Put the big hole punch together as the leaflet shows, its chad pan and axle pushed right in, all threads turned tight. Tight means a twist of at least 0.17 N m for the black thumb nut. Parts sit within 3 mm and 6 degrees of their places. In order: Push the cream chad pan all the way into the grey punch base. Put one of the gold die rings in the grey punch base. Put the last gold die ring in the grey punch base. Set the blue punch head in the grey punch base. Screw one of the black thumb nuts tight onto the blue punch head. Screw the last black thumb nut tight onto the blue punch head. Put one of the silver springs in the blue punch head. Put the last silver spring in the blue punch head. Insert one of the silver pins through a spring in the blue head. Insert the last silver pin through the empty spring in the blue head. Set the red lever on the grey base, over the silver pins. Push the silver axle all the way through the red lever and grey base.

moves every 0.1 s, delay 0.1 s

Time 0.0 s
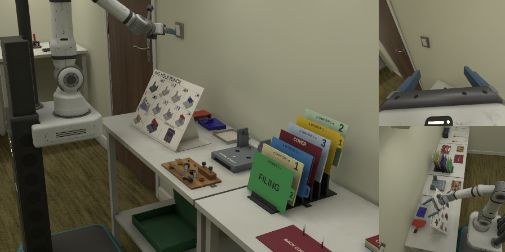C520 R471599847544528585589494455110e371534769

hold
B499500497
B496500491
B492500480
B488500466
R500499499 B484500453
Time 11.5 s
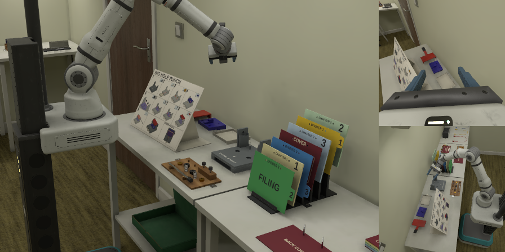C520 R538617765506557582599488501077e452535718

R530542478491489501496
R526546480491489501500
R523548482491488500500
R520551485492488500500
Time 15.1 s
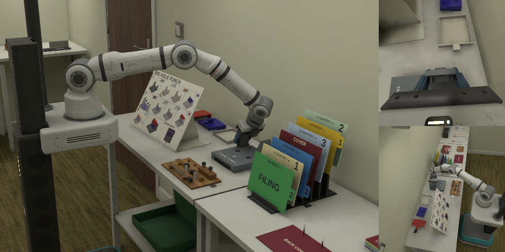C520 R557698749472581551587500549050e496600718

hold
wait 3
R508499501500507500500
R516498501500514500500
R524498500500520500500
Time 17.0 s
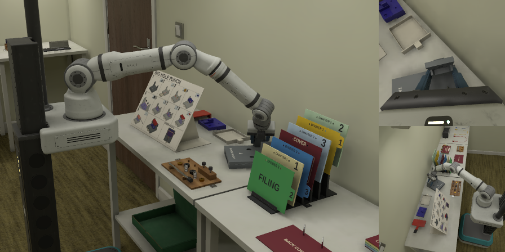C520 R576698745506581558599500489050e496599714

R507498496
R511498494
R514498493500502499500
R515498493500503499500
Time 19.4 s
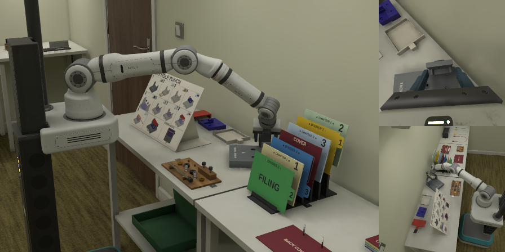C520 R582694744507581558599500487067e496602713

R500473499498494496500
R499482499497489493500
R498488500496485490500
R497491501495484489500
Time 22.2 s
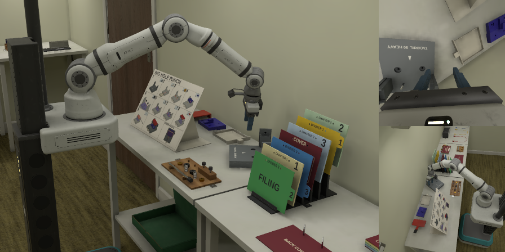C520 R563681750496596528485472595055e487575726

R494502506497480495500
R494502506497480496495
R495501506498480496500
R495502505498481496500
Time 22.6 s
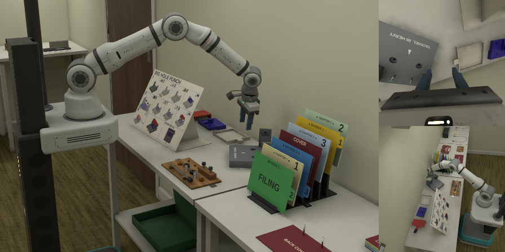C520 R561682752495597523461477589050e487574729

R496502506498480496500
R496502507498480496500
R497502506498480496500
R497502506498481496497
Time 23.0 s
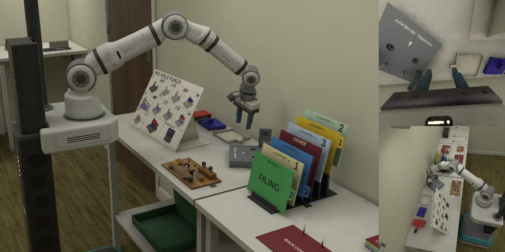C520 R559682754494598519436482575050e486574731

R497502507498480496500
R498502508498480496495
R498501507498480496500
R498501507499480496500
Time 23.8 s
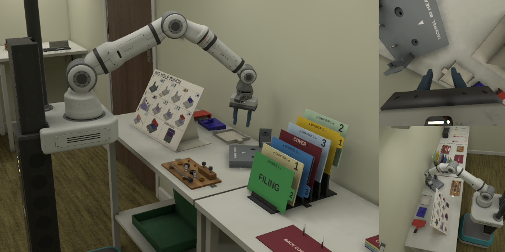C520 R558684760496599511405493530045e485574737

R500501507498480497500
R501502507498480497496
R501502507498480497500
R500502507498480497500
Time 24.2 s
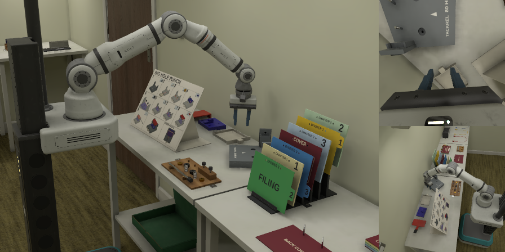C520 R558685763499600507400499502041e485575740

R500502508497480497500
R500503508497480497500
R501503507498480498500
R501506508498481498500
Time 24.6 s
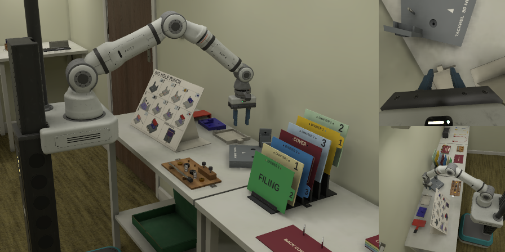C520 R559686766501600503404502473041e484575743

R501519516498486499500
R500532524499491500500
R500537520499496501500
R500532510500498501500
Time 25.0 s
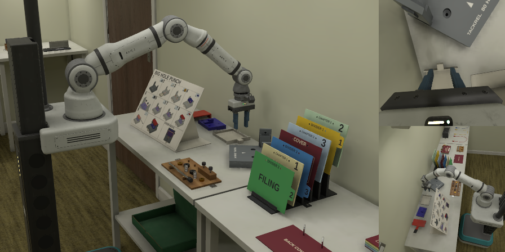C520 R559693772502600500411502454041e486582747

R500518502500500501500
hold
R500499500
hold
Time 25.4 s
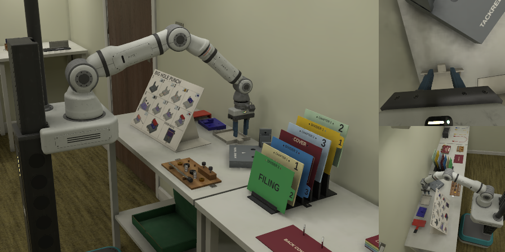C520 R559702775501600500412501453041e488589750

hold
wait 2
R500507500
R501515499
R501517499
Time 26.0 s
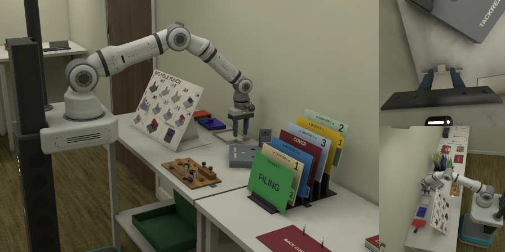C520 R559702775501600500412501453041e488589750

R500514500
R500510500
R499510500
hold
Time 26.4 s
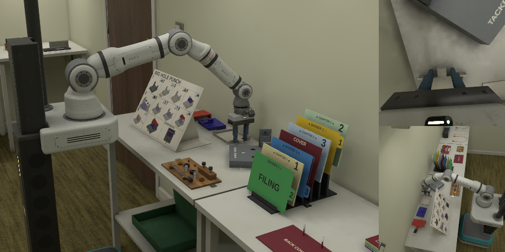C520 R559708775501600500412501453041e489594750

R500502500
hold
hold
R500500500500500500471
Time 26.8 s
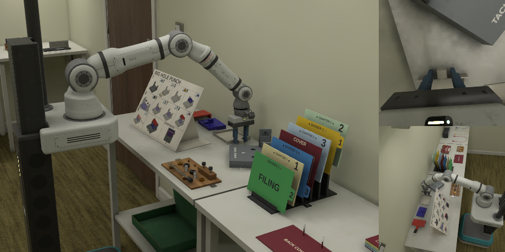C520 R559710775501600500412501453041e490595750

hold
hold
hold
hold
hold
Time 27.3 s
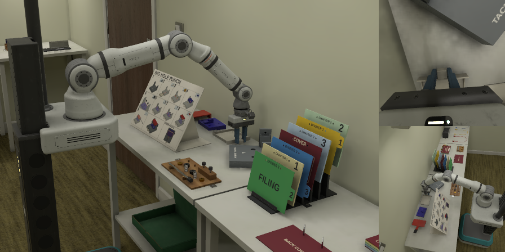C520 R559710775501600500412501453023e490595750

hold
hold
R498488498501505499500
R497476495501510498500
R494469490501515498500
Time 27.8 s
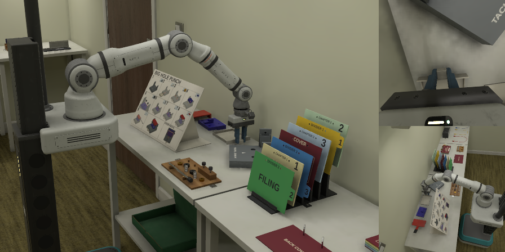C520 R559709775501600500411501455022e489594750

R490473485501517499500
R488478481501519500500
R486481479500520500500
R485483478500520500500
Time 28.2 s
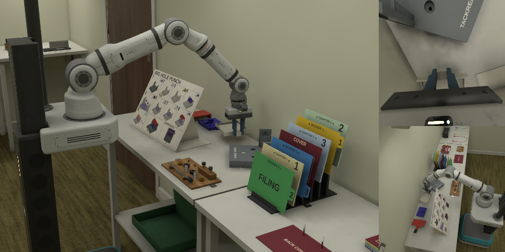C520 R556698769504600502403504476022e486581746

R485485477500519500500
R485487477501519500500
R484487477501520500500
R483487478501520500500
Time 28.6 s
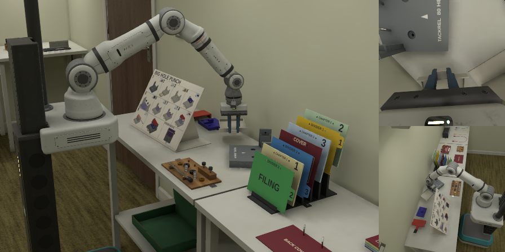C520 R549692760504600501400504504022e482570741

R481487478501519500500
R480487479501519500500
R480487480501520500500
R479487481501520501500
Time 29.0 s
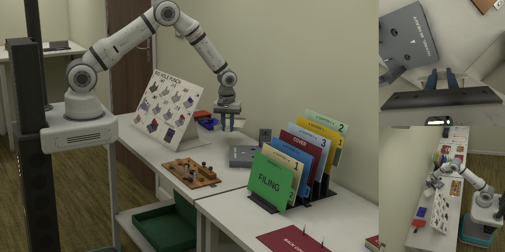C520 R542687751505600502405504531022e477561736

R478487482500519500500
R477486483500519500500
R475486484501519500500
R474487485502520500500
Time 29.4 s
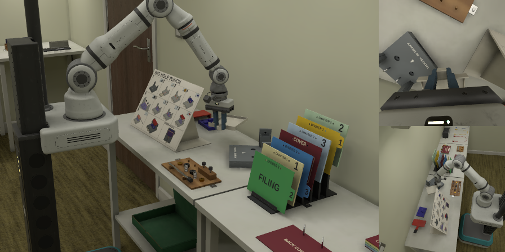C520 R533682744506600501417504556022e471553732

R473487486501520499500
R471487487501519499500
R470489489501519500500
R470495488501519501500
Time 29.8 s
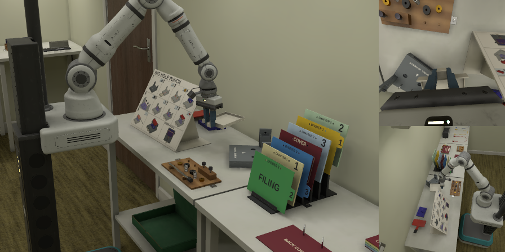C520 R520676738508600502439503579022e461542728

R470502489501519502500
R473512490501519503500
R477520492500519504500
R483528494500519505500
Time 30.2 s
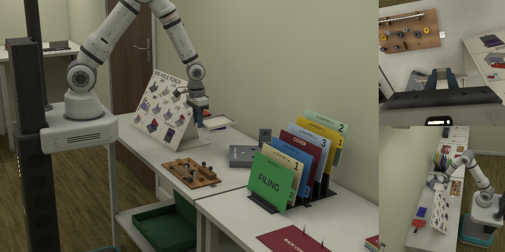C520 R510677734506600502459501591022e459540726

R487532496500519504500
R492534497499520503500
R494534498499519503500
R496535499499518502500
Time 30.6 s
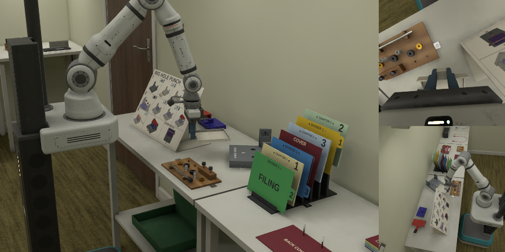C520 R504690732501600501485499599022e467547727

R498535499500516502500
R499532499500510501500
R500526500
R499514500
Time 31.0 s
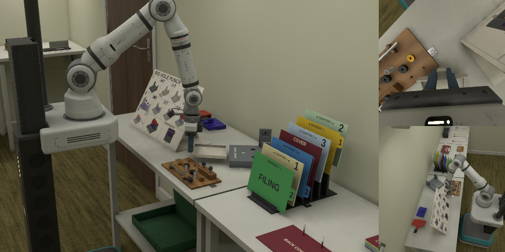C520 R503704732497600501507500600022e476558728

R499505500
hold
hold
hold
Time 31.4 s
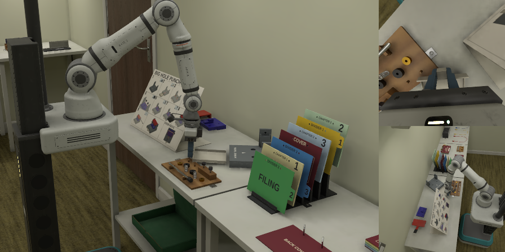C520 R503708732498600501507500600022e479561728

R500499500
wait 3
R506499500
R511499501
R512500501
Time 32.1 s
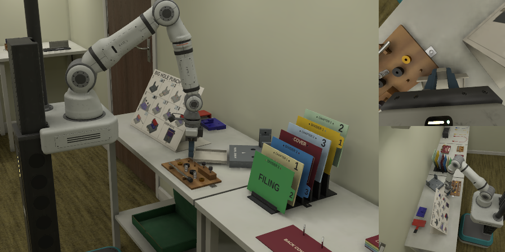C520 R505708732498600501507500600022e479561728

R509500500
hold
hold
hold
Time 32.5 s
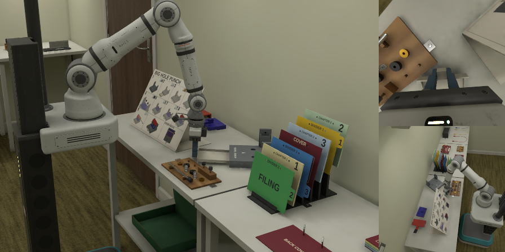C520 R508708732498600501507500600022e479562728

R514500499500500499500
R529501498
R540501498
R541501498
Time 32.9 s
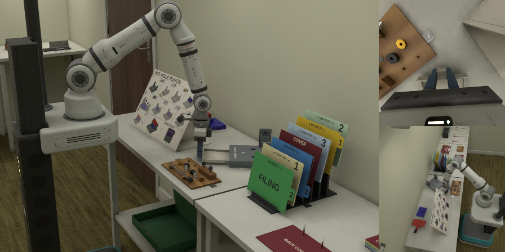C520 R515708731498600501507500600022e480563727

R541501498500500499500
R540501497500500498500
R538501498500500497500
R533501498500500497500
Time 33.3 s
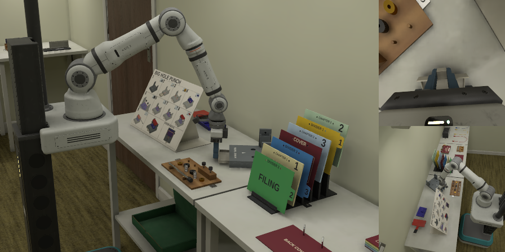C520 R531709730499600500507500600022e484570726

R524501499
R514501499
R506500499
R502499500
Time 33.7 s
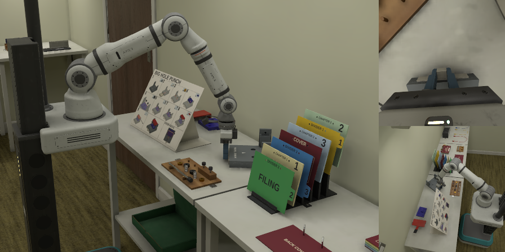C520 R540709730501600500507500600022e487574725

hold
hold
R502499500500500499513
hold
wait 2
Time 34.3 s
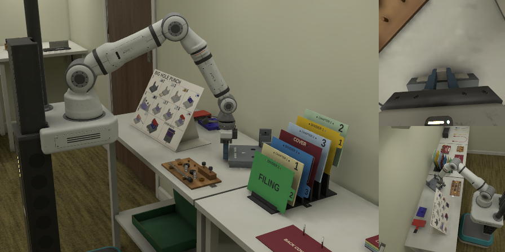C520 R540709730501600500507500600025e487574725

hold
hold
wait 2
R501487500
R501473500500500499506
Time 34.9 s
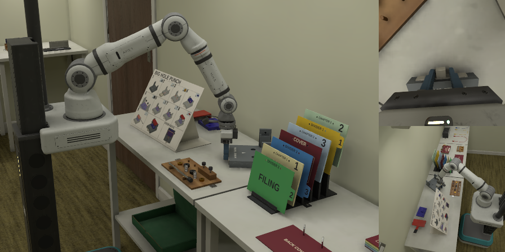C520 R540709730501600500507500600035e487574725

R504459500500499498500
R508452499500499496517
R516451499500499495500
R524454498500500493515
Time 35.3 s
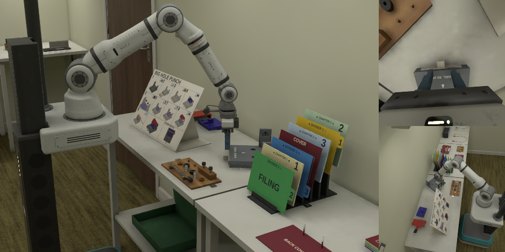C520 R542695729504600500507499600048e481564724

R535462498500500493500
R544471497500500492513
R551484497500500493500
R554494497500501493512
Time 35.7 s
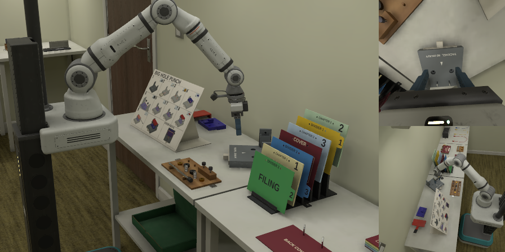C520 R555679728514599500506499600072e478559723

R554503497500501493500
R554508497499500493500
R552515496499500494500
R549521497500500494500
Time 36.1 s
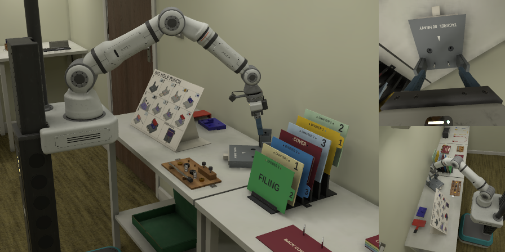C520 R576678727523597500507499600084e485571723

R540531497500501496500
R530537498
R516536499499500499500
R507529499
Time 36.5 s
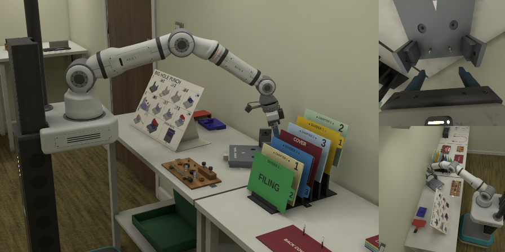C520 R594691725527596499508499600084e495596722

R501515500
R499506500500500500500
hold
hold
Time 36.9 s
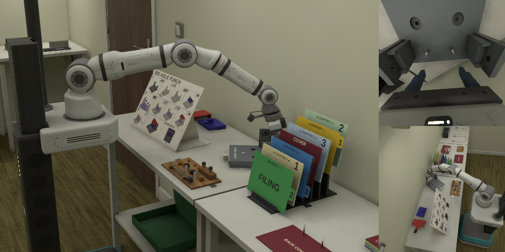C520 R595697725528596498507500600084e496599722

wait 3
R501510500
R501519499
R499521499
R497513499500501500500
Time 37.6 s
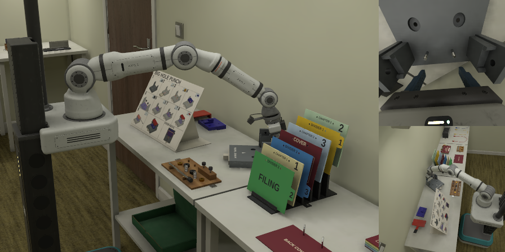C520 R595701725527596498507500600084e496602722

R493506500
R490502500500502500500
R484500498500503500500
R474500497500506501500
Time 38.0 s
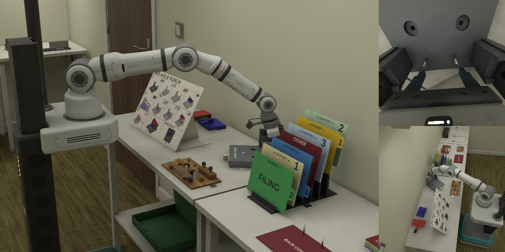C520 R594704725528596498508500600084e496602722

R464502496500509502500
R456504497500511504500
R456504498500510504500
R461504499500510504500
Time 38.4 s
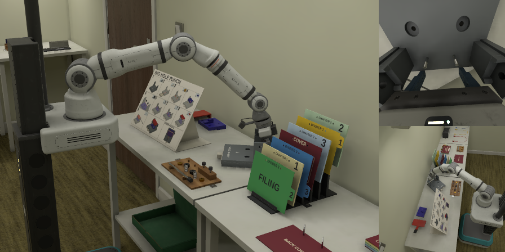C520 R583704724530595495518499598084e493589723

R463504499501509503500
R465504501501508503500
R475504501500505503500
R485504501
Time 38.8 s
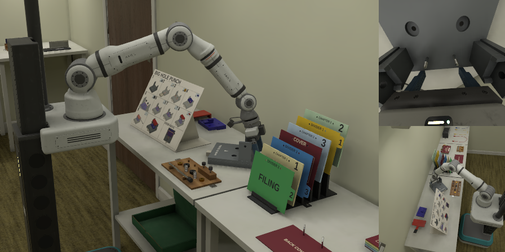C520 R574704723529595493528499596084e491582723

R491504501500501503500
hold
hold
R499504500
R506504498500500503500
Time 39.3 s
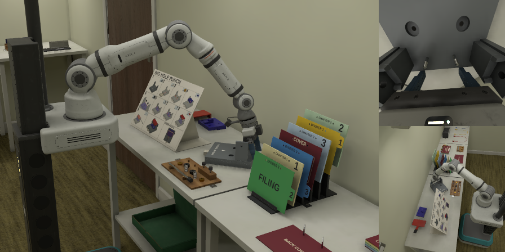C520 R572704723529595492529499596084e490581724

R507503498
hold
hold
hold
